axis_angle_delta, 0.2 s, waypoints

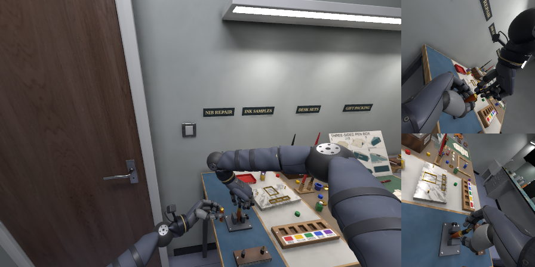R 532 -252 115, 1 0 -100, -46 -89 0, 20, tips 15 29 124, 24 64 125, 6 64 126, -10 40 66, -22 39 59. L 519 -162 106, -29 -96 -5, -96 29 0, 12, tips 14 -32 124, 20 -58 125, 4 -59 125, -13 -59 121, -27 -55 109. Base. Camera 142 -16 593, 92 -17 -36, -18 -98 0

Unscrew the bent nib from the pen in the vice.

right position: 0.0 -0.1 -0.1; rotation: 0.18 0.00 0.98 0.4; gripper: 2.0; thumb: 0.0 0.0 0.0; index: 0.0 0.0 0.0; middle: 0.0 0.1 0.0; ring: 0.0 0.0 -0.2; little: 0.0 0.0 -0.1
left position: -0.1 -0.1 0.0; rotation: 0.51 -0.24 -0.82 0.8; gripper: 0.0; thumb: 0.1 -1.2 -0.3; index: 0.0 0.8 -0.3; middle: 0.0 0.4 -0.2; ring: 0.0 0.0 0.0; little: 0.0 0.0 0.0
base: 0.0 0.0 0.0
